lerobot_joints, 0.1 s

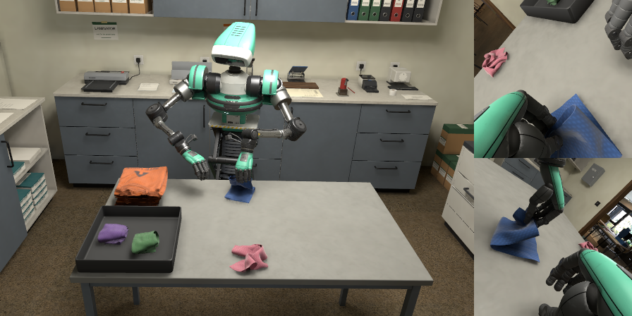R joints 55 42 -59 88 87 -42 -33, 565 -72 78, 15 24 -96, 48 83 29, 26, tips 15 26 125, 21 68 125, 4 68 125, -13 68 122, -28 70 110. L joints 54 32 -52 93 40 -80 36, 559 115 78, -15 2 -99, -98 16 15, 0, tips 15 -41 124, 20 -55 125, 4 -52 126, -13 -47 122, -27 -49 110. Torso joints 285. Base. Camera 2235 295 1012, -89 -11 -44, -14 99 3
{"right_j1.pos": 54.6, "right_j2.pos": 41.5, "right_j3.pos": -58.8, "right_j4.pos": 88.1, "right_j5.pos": 86.8, "right_j6.pos": -42.1, "right_j7.pos": -33.2, "right_grip.pos": 27, "right_thumb_x.pos": 15.0, "right_thumb_y.pos": 26.3, "right_thumb_z.pos": 124.7, "right_index_x.pos": 21.2, "right_index_y.pos": 67.7, "right_index_z.pos": 125.3, "right_middle_x.pos": 3.9, "right_middle_y.pos": 67.6, "right_middle_z.pos": 125.0, "right_ring_x.pos": -12.6, "right_ring_y.pos": 67.9, "right_ring_z.pos": 121.5, "right_little_x.pos": -28.1, "right_little_y.pos": 69.9, "right_little_z.pos": 109.5, "left_j1.pos": 54.0, "left_j2.pos": 31.7, "left_j3.pos": -51.8, "left_j4.pos": 92.6, "left_j5.pos": 39.8, "left_j6.pos": -79.7, "left_j7.pos": 35.7, "left_grip.pos": 0, "left_thumb_x.pos": 15.0, "left_thumb_y.pos": -41.3, "left_thumb_z.pos": 123.5, "left_index_x.pos": 20.2, "left_index_y.pos": -55.1, "left_index_z.pos": 125.2, "left_middle_x.pos": 3.7, "left_middle_y.pos": -52.2, "left_middle_z.pos": 126.3, "left_ring_x.pos": -12.6, "left_ring_y.pos": -47.5, "left_ring_z.pos": 122.0, "left_little_x.pos": -27.1, "left_little_y.pos": -49.3, "left_little_z.pos": 109.5, "t1.pos": 285.3, "forward.pos": 0.0, "left.pos": 0.0, "turn_left.pos": 0.0}

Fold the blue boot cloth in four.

{"right_j1.pos": 54.6, "right_j2.pos": 41.5, "right_j3.pos": -58.8, "right_j4.pos": 88.0, "right_j5.pos": 87.0, "right_j6.pos": -42.1, "right_j7.pos": -33.3, "right_grip.pos": 28, "right_thumb_x.pos": 14.9, "right_thumb_y.pos": 26.1, "right_thumb_z.pos": 124.8, "right_index_x.pos": 21.2, "right_index_y.pos": 67.7, "right_index_z.pos": 125.3, "right_middle_x.pos": 3.9, "right_middle_y.pos": 68.2, "right_middle_z.pos": 125.1, "right_ring_x.pos": -12.6, "right_ring_y.pos": 68.6, "right_ring_z.pos": 121.6, "right_little_x.pos": -27.9, "right_little_y.pos": 70.2, "right_little_z.pos": 109.5, "left_j1.pos": 57.4, "left_j2.pos": 27.0, "left_j3.pos": -52.4, "left_j4.pos": 83.1, "left_j5.pos": 42.3, "left_j6.pos": -81.3, "left_j7.pos": 31.8, "left_grip.pos": 0, "left_thumb_x.pos": 18.9, "left_thumb_y.pos": -69.1, "left_thumb_z.pos": 109.2, "left_index_x.pos": 19.8, "left_index_y.pos": -39.7, "left_index_z.pos": 118.7, "left_middle_x.pos": 4.8, "left_middle_y.pos": -42.3, "left_middle_z.pos": 120.9, "left_ring_x.pos": -12.6, "left_ring_y.pos": -47.4, "left_ring_z.pos": 122.0, "left_little_x.pos": -27.7, "left_little_y.pos": -49.6, "left_little_z.pos": 109.4, "t1.pos": 285.3, "forward.pos": 0.0, "left.pos": 0.0, "turn_left.pos": 0.0}
